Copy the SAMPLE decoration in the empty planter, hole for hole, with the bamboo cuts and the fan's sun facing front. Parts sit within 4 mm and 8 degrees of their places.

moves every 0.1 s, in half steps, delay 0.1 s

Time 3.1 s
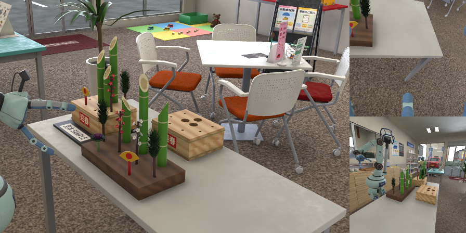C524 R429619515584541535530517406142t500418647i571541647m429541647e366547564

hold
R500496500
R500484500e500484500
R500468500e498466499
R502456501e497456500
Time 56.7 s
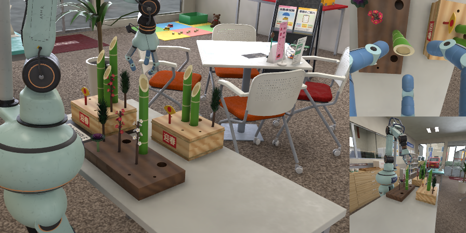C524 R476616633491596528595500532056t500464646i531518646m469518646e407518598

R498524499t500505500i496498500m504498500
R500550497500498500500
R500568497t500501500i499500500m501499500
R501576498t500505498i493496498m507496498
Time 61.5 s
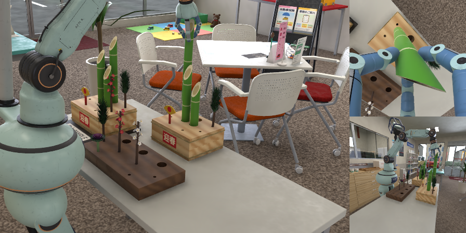C524 R521603701514597520582500443030t500480645i519513645m478512646e445540632

R544548456498536499500
R529540456500528500500
R521532460500522500500
R513524469500516500500
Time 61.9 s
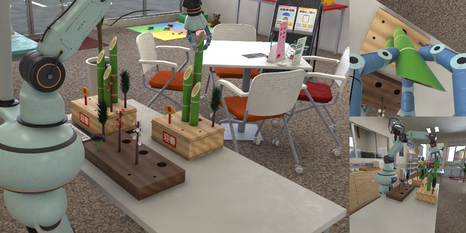C524 R530613693518597516565500424030t500480645i520512646m479512646e450544632

R506512484
hold
hold
R505510504497498497500
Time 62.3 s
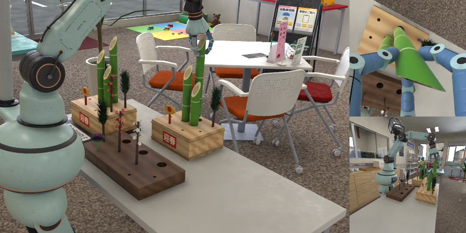C524 R531615690519597515561500421030t500480645i520512646m479512646e450543630

R509520511495498496500
R508520509
R503514503498500499500
R498516499
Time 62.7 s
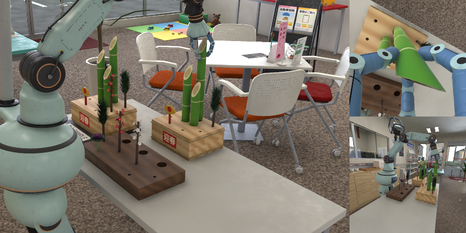C524 R533619691521597513562497421030t500480645i520512646m479512646e451545632

R498520499
R500526500
R500530500m530484481
R500532500
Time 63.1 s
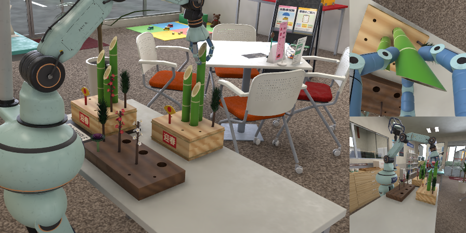C524 R533624691521597513562497421030t500480645i520512646m479512646e452546633

R500532500
R498532499
R498528499
R500516500
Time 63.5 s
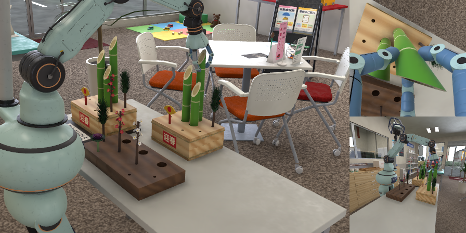C524 R533631691521597513562497421030t500480645i520512646m479512646e453547633

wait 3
R500506500t500510496i485492493m516491492
Rt500499500i499500500m501500500
Rt500498500i502501500m498501500
Rt500496500i503502500m497502500
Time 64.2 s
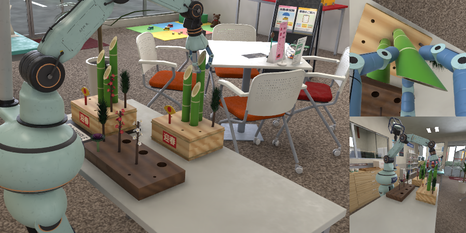C524 R533632691521597513562497421032t500478646i521513646m478513646e453547634

Rt500491500i506503500m493504500
Rt500490500i507504500m493504500
R500498500i505502500m496502500
Rt500497500m499500500
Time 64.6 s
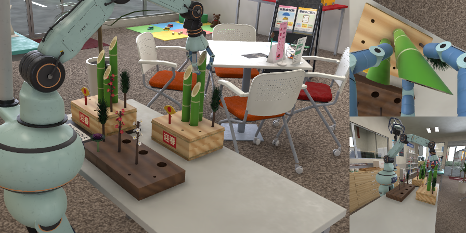C524 R533632691521597513562497421049t500468646i527516646m471517646e453548634

Rt500500501
Rt500500501
Ri500500501
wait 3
R500482500t500488500i510506500m490506501
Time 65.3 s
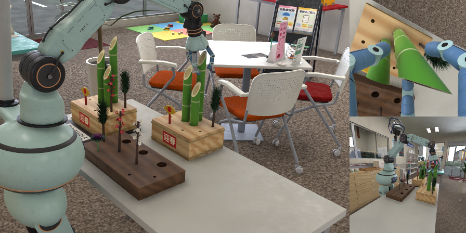C524 R533632691521597513562497421051t500467647i529517647m471517646e453548634

R500464500t500486500i512507500m488507501
R500446500m490506500
R500436500
R498418499500498500500
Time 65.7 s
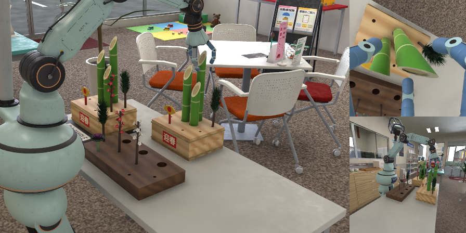C524 R533625691521597513562497421074t500454647i539522647m461523647e452546633

R493406499501492498500
R473416495504474493500
R451438490507456485500
R439458488510446482500
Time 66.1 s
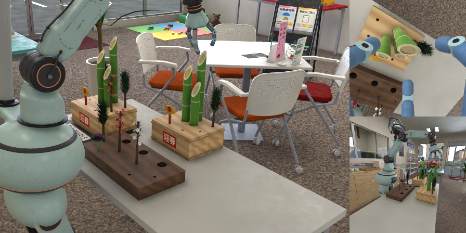C524 R530607691522596516569496428078t500453647i541523647m459524647e447540629

R438472487511444483500
R441486487510446485500
R440492484510448488500
R436498483509448492500
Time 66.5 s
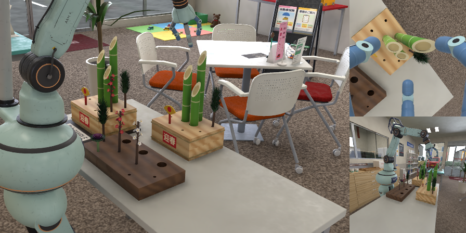C524 R517601688525591533591490460078t500453647i541523647m459524647e433528618

R433504480508448494500
R430510478506448492500
R427512475507448495500
R419518472505446497500
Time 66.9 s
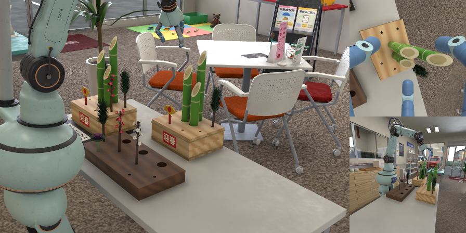C524 R502601685515587547599485497078t500453647i541523647m459524647e423522610

R413524469504444498500
R406530469504440498500
R403534466503438497500
R400542464500438497500
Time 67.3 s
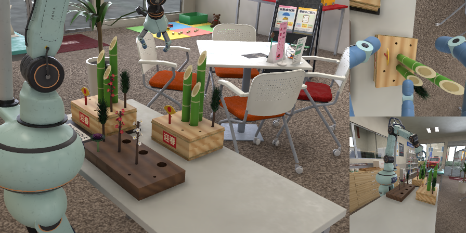C524 R483606678497584553591481536078t500453647i541523647m459524647e416520605

R405546465497438497500
R410552464494438498500
R416558464494438495500
R420564465491438492500
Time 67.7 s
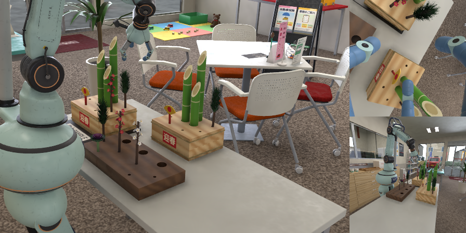C524 R462616670477585547566478572078t500453647i541523647m459524647e412519603

R424568466489440488500
R430572468489442485500
R439572470490446484500
R451566472490452484500
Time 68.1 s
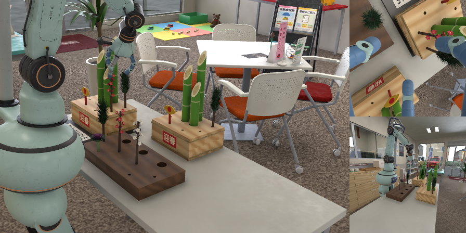C524 R445631662467590528525480595078t500453647i541524647m459524647e412519604

R458558475492460485500
R469548482495468488500
R476536485495476491500
R488518493497488495500
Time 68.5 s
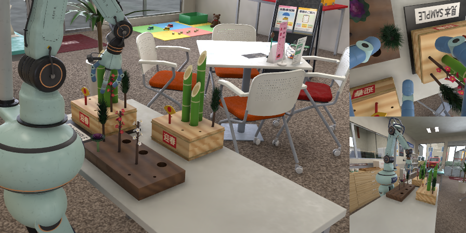C524 R436644656471595513493484598078t500453647i541524647m459524647e413520608

R497506497
hold
hold
R501518496t500505500i496497500m504497500
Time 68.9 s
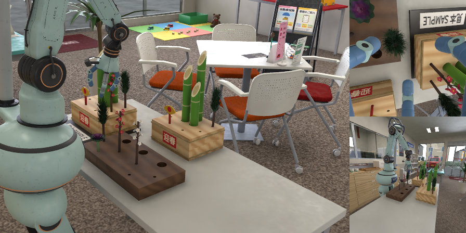C524 R434646655473596510487486598078t500453647i541524647m459524647e414520608

R502540491
R502556491t500503500
R501564493t500510498i487493497m513493497
R501560496t500501500i499500500m501500500
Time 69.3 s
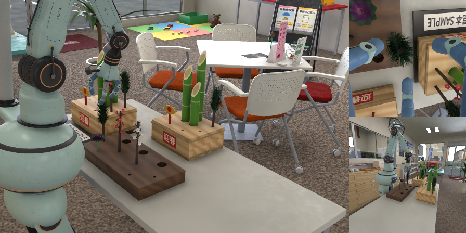C524 R434656654473596510487486598069t500458647i537521647m463521647e419522613

R500548497
R498538499i505503501m495503501
R500530500
R500518500t500499500
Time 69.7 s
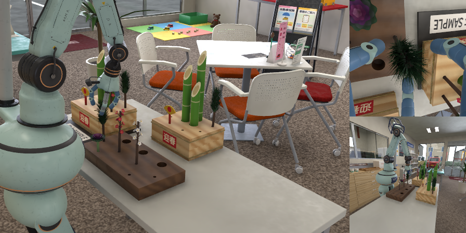C524 R434666653473596510487486598066t500459647i536521647m464521646e427526621

R500506500
hold
hold
Rt500505500i495497500m504497500
hold
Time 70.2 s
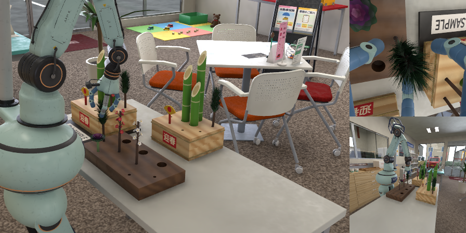C524 R434667653473596511487486598068t500458647i536521647m464521646e428528623

Rt500505500m504497500
Rt500505500i495497500m504498500
Rt500505500i495497500m504498500
Rt500505500i495497500m504498500
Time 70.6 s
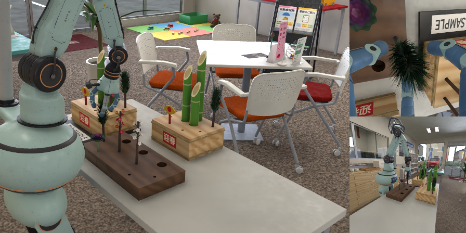C524 R434667653473596511487486598056t500464647i531518647m468518647e428527623

Rt500505498i493496497m507496498
Rt500511496i486492494m514492495
Rt500516494i480488491m521488491
Ri481489492m520488492
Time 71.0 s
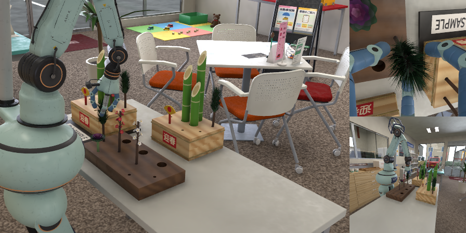C524 R435667653473596511487486598052t500466646i528516646m470517646e428527623

R500490500t500515495
R500472500m519488493
R500460500
R500456500
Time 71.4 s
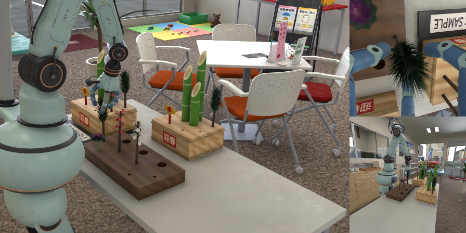C524 R435663653473596511487486598051t500467646i528516646m470517646e426526620

R499452502502498501500
R499446502
R504438508500508500500
R511424525500522500500
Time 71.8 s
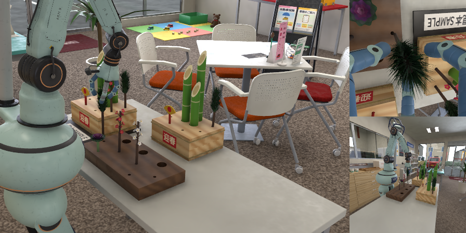C524 R435652654473596511487485598051t500467646i528516646m470517646e418522613

R518424544500536500500
R525434560499550502500
R533448569499560502500
R542458569500564500500
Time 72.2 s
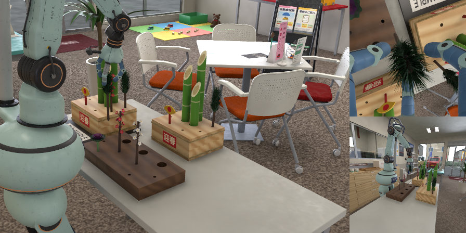C524 R439637664478596518518486597051t500467646i528516646m470517646e411519605

R548464564502564501500
R553468558503562500500
R560472556501564498500
R564474551500564500500
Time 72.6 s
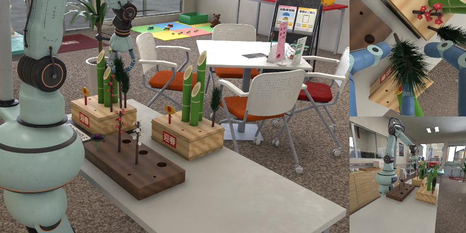C524 R451629678489596526561486578051t500467646i528516646m470517646e412519607

R571474549500564500500
R575476547500564500500
R578478547501564498500i482490493m518487492
R578480544501564498500
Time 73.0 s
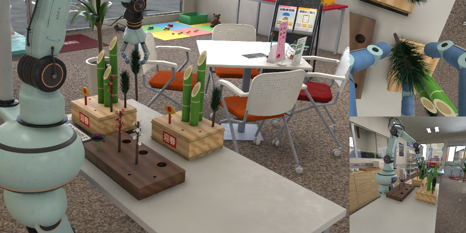C524 R467624689501596527590487541051t500467646i528516646m470517646e416521613

R578482541500562500500
R580488538500564500500
R579498537501564498500
R577506533501564498500
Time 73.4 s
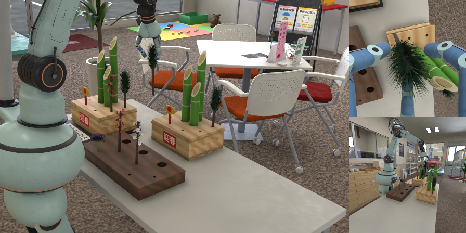C524 R484620697513596523599488495051t500467646i528517646m470517646e424525621

R572512529500564500500
R570520525500564500500
R569528524500562500500
R564534520501560498500
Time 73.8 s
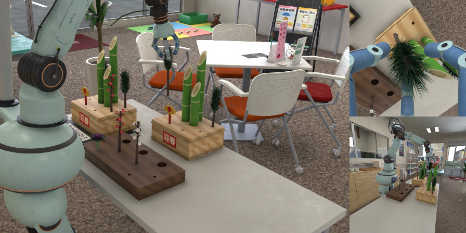C524 R500624703522597514586488450051t500467646i528517646m470517646e433533631

R558536515501554498500i483489494
R549536510500548500500
R539534506500540500500
R530528504501530498500
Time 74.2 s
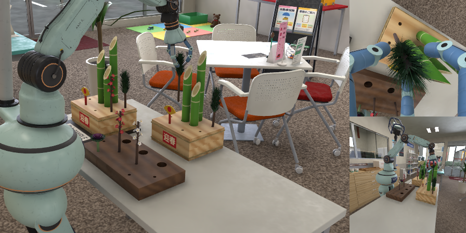C524 R512631706525597504560488421051t500466646i528516646m470517646e441543641

R526524503501526498500
R522524502500524500500
R516518503500518500500
R509510502
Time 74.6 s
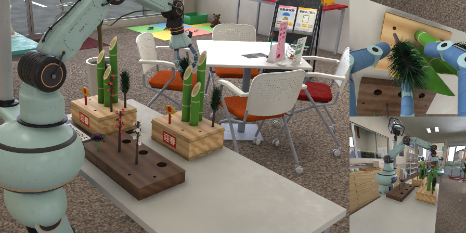C524 R518636707525597500544488411051t500466646i528516646m470517646e446550645

hold
hold
hold
R502510501501504498500
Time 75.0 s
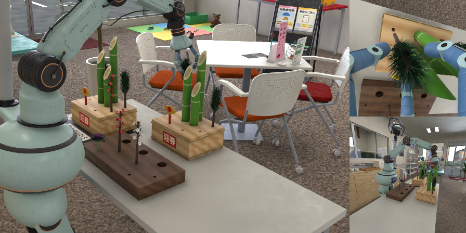C524 R518637707526597500542488410051t500466646i528516646m470517646e447552646

R503522503501510498500
R503530503503512500500
R503526503504510498500
R503520500503506500500
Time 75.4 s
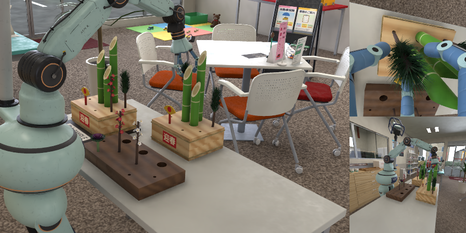C524 R519642707526596499536490407051t500466646i528516646m470517646e448553647

R500516500
R500518500
R500520500
R500526500
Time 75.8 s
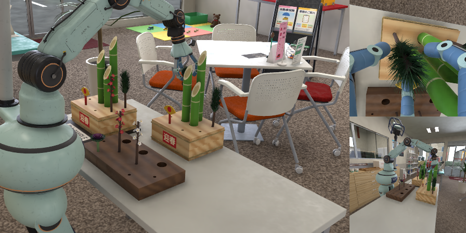C524 R519646707526597500534490407051t500466646i528516646m470517646e449555647

R500530500
R500532500
R500534500
R500534500
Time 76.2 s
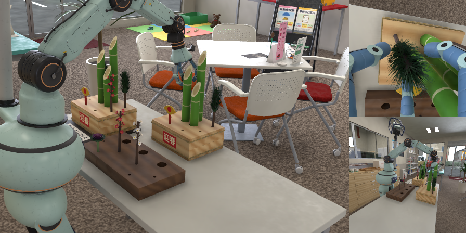C524 R519652707526597500534490407051t500466646i528516646m470517646e450557649

R498530499
R500518500
hold
hold
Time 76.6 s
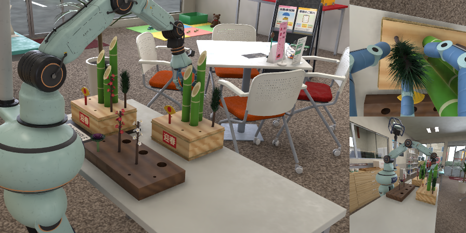C524 R519657707526596500534490407051t500466646i528516646m470517646e451559650

Rt500512497i488492496m514490495
Rt500504499i496497499m505497499
Rt500499500i501501500m499500500
Rt500497500i502502500m497501500
Rt500495500i504502500m496502500
Rt500492500i508505500m493504500
Rt500494500i507504500m496503500
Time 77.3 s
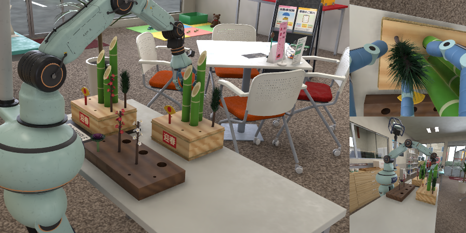C524 R519658707526597500534490407060t500462646i531518646m466519646e451559650

Rt500497500
R500496500
R500482500
R500466500
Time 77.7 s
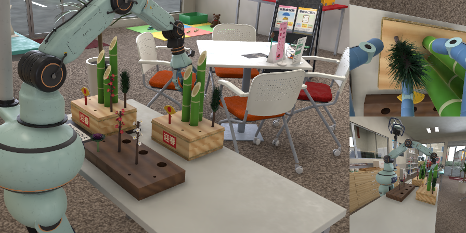C524 R519657707526597500534490407069t500457646i537522646m463521646e451559650

R500452500
R500442500
R500432500
R500430500
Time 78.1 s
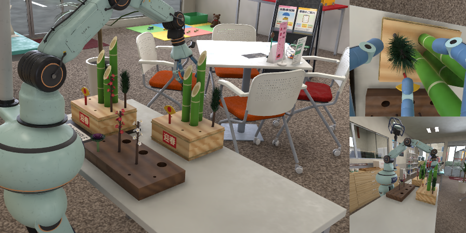C524 R519646707526596500534490407070t500457646i537522646m463521646e449555648

R500438500
R500454500
R500474500
R500492500
